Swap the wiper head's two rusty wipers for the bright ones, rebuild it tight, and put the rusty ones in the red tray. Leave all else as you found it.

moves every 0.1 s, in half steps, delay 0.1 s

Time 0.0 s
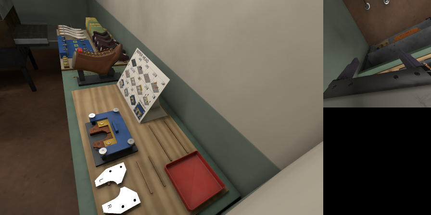C541 R394605277500600500474500597110e348571352

hold
R506502512
R518504531
R534508552
R544510567
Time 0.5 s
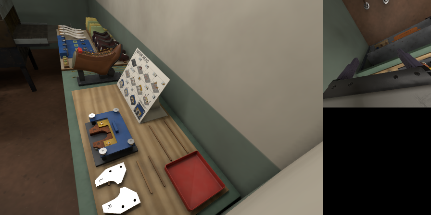C541 R396606281500600500475500597110e348572353

R552512579
R557514590
R560514595
R561514597e489514510
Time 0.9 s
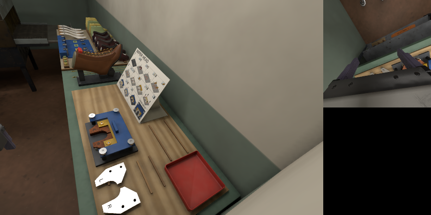C541 R407608298499600499475500597110e346579357

R560514591e483488502
R556512586e488486499
R549510578
R545510569
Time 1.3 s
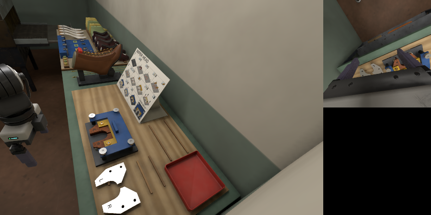C541 R419610316499600499474501597110e344580358

R531508547502500499500
hold
R502500504
hold
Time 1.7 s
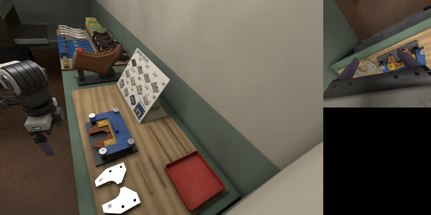C541 R424612324500600500475500597110e345582358

hold
B503500501
B511501503
B523502506
B536503509
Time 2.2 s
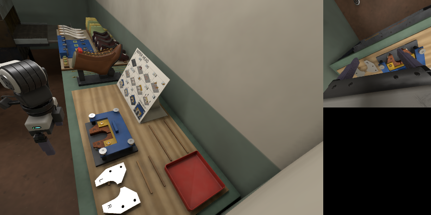C541 R425611325500600500474500597110e346582359

B547504511
B555505513
B561505515
B566506517
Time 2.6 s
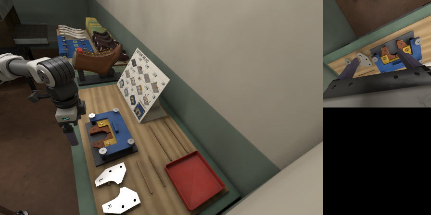C541 R440612336500600500471500596110e360582368

B570506517
B570506517
B568506517
B564506517
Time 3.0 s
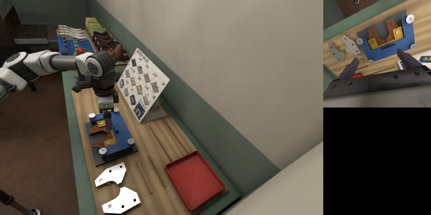C541 R462612355500600500467500594110e381582383

B559505515
R500500500 B551504513
B542504510
B531503508
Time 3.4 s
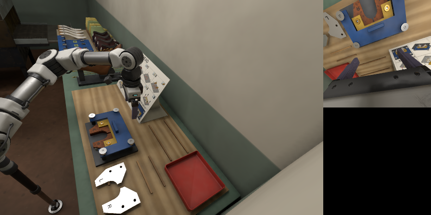C541 R481612373500600500463500593110e399582397

B519502505
hold
hold
hold
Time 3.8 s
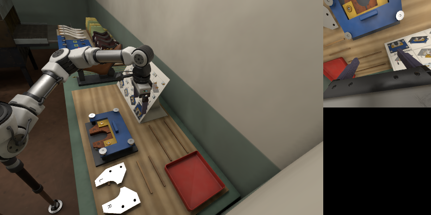C541 R488612380500600500461500592110e405582402

hold
hold
hold
R498502496500502500460
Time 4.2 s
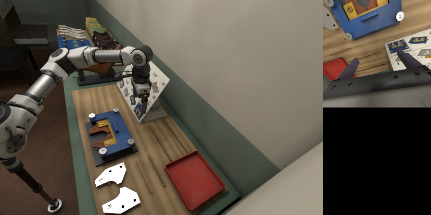C541 R488612379500600500461500592110e405582402

R498512483500508500460
R496524466500518500460
R493538447500530500500
R491546435500538500460
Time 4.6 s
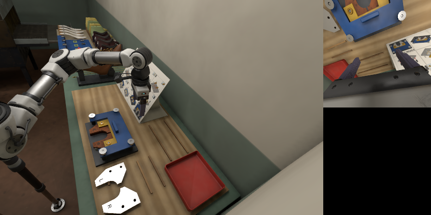C541 R487614376500600500467500594096e405583403

R490554424500548500463
R490558420500554500500
R491558421499552498500
R490552429497546499500
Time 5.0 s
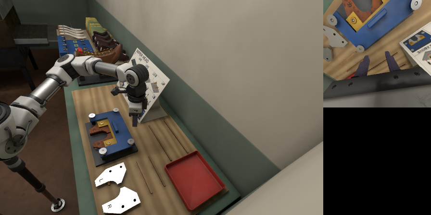C541 R485625361500600501498499600044e409589404

R491544439498538501500
R493534452500528500500
R496520471500514500500
R499508489
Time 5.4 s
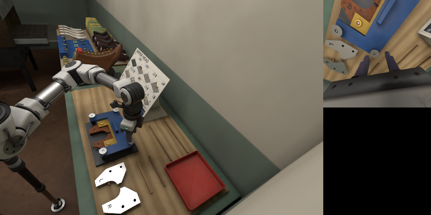C541 R484634349500600500526500597044e414595403

hold
R500500500500500500500
R500502500
R501512502
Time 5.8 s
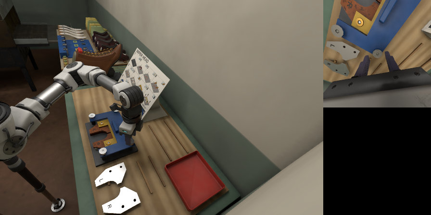C541 R483635347500600500528500596044e414595403

R501526502
R499530503
R498528501498500501500
R500516500
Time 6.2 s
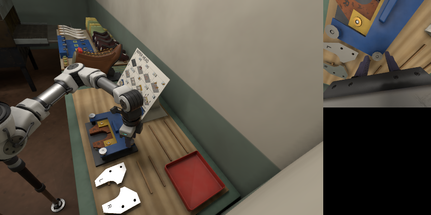C541 R483640348500600500528500596044e414598404

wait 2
R500500500500500500460
R500500500500500500460
R500500500500500500460
hold
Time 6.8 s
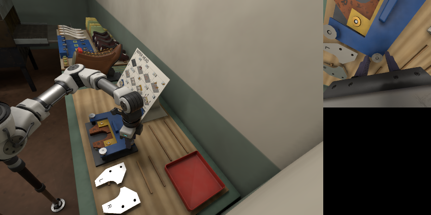C541 R484641348500600499528501596043e414599404

R500500500500500500470
hold
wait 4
R500500500500450500500
R500500500500400500500
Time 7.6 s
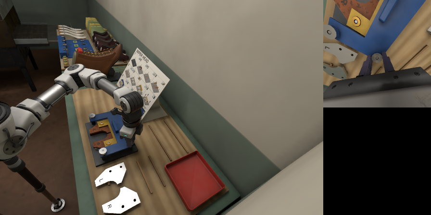C541 R484641348500600499528501596029e414599404

R498500501500374500500e488458495
R498500501500374500500
R498500501498374501500
R500500500498374501500
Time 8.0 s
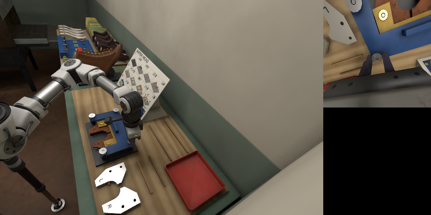C541 R484641348500600500462500593029e412592403

R500500500498372501500
R500500500500372500500
R500500500500372500500e494482496
R500500500500372500500
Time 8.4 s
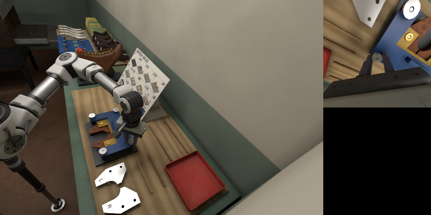C541 R483641348500600500402500518029e410584401

R500500500498372501500e499504503
R500500500498372501500e498500501
R500500500500374500500e502512504
R500500500500374500500e500500500
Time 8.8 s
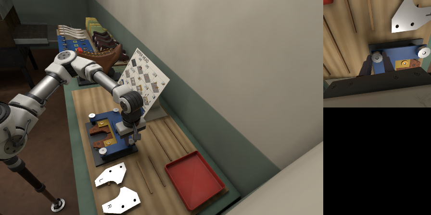C541 R483641348500600500418500443029e410583401

R500500500498372501500e501506502
R500500500498372501500e497494499
R500500500498372501500e501506502
R500500500498372501500e498498501
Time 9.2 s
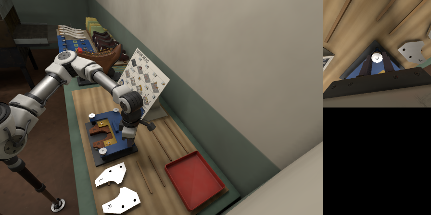C541 R483641348500600500504500400029e410583401

R500500500497372499500e499508503
R501500502499372498500e497498499
R501500502499372498500e499508503
R501500502499380498510e498502501
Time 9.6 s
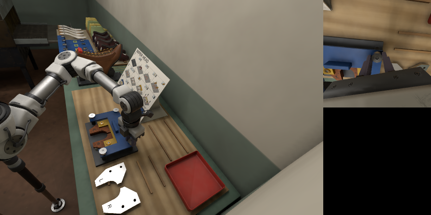C541 R483641348500600500574500432029e410583401

R501500502499420498507
R501500502499472498500
R501500502500540500500
R499500498500590500500
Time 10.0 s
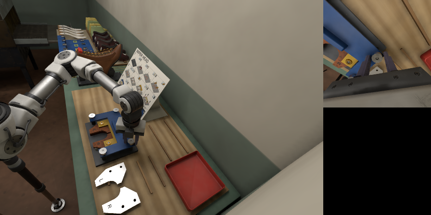C541 R483641348500600500600500494039e410583401

R499500498500616500500e509548513
R500500500499622498500
R502500499500622500500
R502500499502622499500
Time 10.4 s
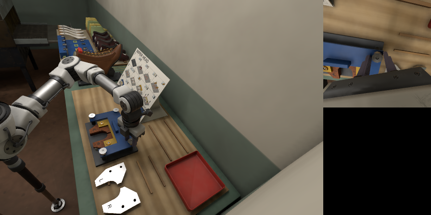C541 R483641348500600499578499438036e412591403

R499500498502622499500
R498502501500622500500e509540504
R500500500500622500500e504512500
R500500500500620500500e498500501
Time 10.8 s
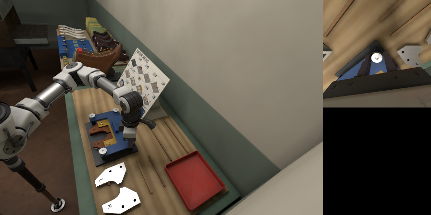C541 R483641348500600499493500400036e414598404

R500498500502620499500
R500500500500622500500e498498501
R500502500500622500500e499492498
R500500500500622500500
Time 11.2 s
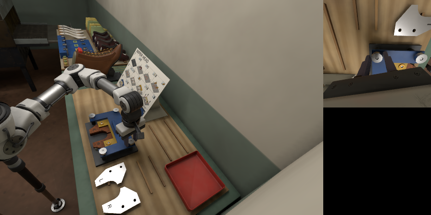C541 R483641348500600499420500440036e414598404

R500500500502622499500e502500499
R500500500502622499500e500498500
R500500500500622500500
R500500500500622500500e496500502
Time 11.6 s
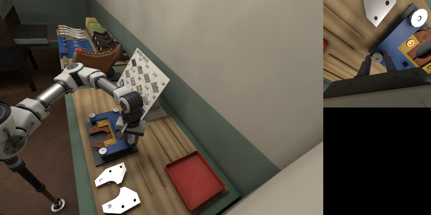C541 R484641348500600500401500511036e414597404

R500502500500620500500e497492499
R500500500502620499500
R500500500500622500500e498498501
R500500500500614500464
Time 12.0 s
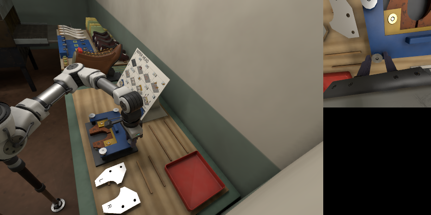C541 R483641348500600499452501587036e414599404

R500500500502576499500e498498501
R500500500502534499500
R500500500500508500500
hold
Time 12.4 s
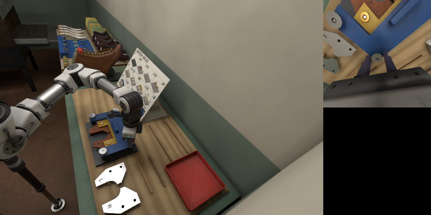C541 R483641348501600500505500600032e414598404

hold
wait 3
R500500500498450501500
R500500500498400501500
R500498500498376501500
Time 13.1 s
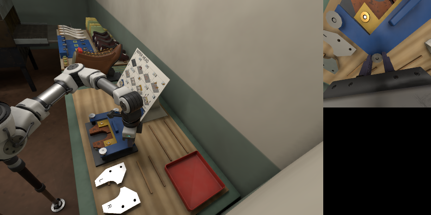C541 R483641348501600500495500600029e413597404

R500498500498374501500e488460495
R500498500498372501500
R500498500498372501500
R500498500497372499500
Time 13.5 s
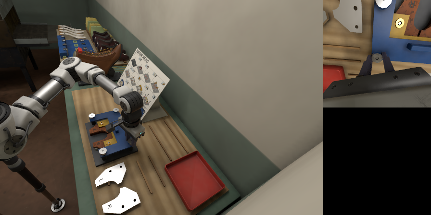C541 R483641348500600500419500559029e412589403

R500498500499372498500e490474494
R500498500500372500500e495488498
R500498500500374500500e496490497
R500498500500374500500e498498501
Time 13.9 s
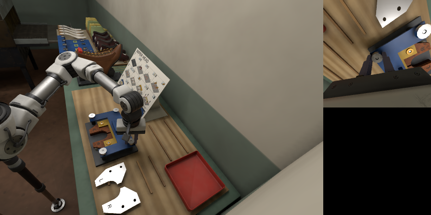C541 R483641348500600500404500473029e410584401

R500498500500372500500e498498501
R500498500500372500500e499502503
R500498500500372500500e498500501
R500498500498372501500e498502501
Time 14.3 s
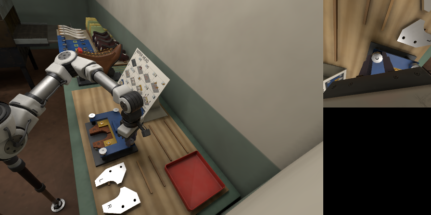C541 R483641348500600500460500408029e410583401

R500498500497372499500e496492497
R500498500499372498500e498502501
R500498500498372501500e498500501
R500498500498374501500e499506503
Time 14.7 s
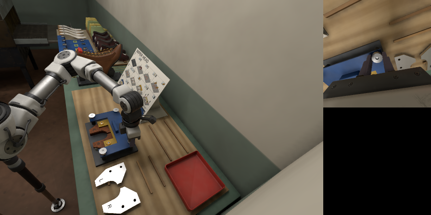C541 R483641348500600500537500407029e410583401

R500498500500374500500e498498501
R500498500500372500500e500510504
R500498500500380500510
R500498500500420500507
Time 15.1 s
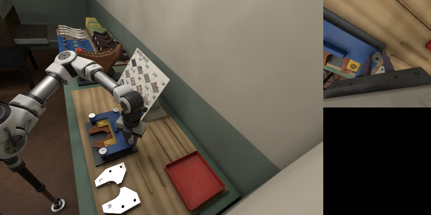C541 R483641348500600500598500482029e410584401

R500498500500472500500
R500498500499538498500e501520506
R500500500500590500500
R500502500500616500500
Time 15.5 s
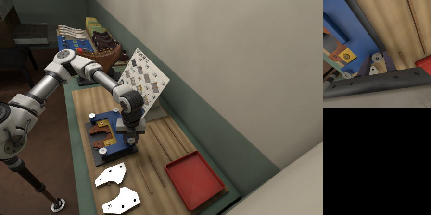C541 R483641348500600500599500513036e410583401

R500500500502622499500
R500500500502622499500e511542508
R500500500502622499500
R502502499500622500500
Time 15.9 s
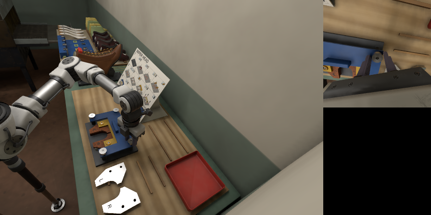C541 R483641348500600500571500430036e412591403

R500500500500622500500
R499500498500622500500e502514504
R500500500502622499500e502500499
R500500500502622499500
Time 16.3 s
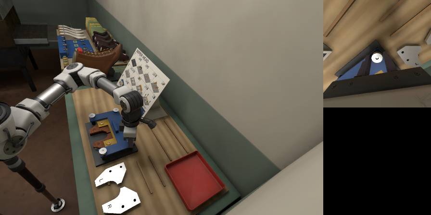C541 R483641348500600499494499400036e413597404

R500500500500620500500e502502499
R500500500500620500500e498498501
R500500500500622500500
R500502500500622500500e500500500
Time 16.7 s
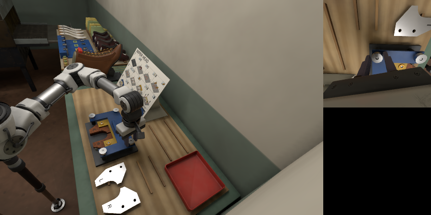C541 R484641348500600499421500439036e414597404

R500502500500622500500e497492499
R498498501502622499500
R500498500502622499500e500498500
R500500500500622500500e500500500
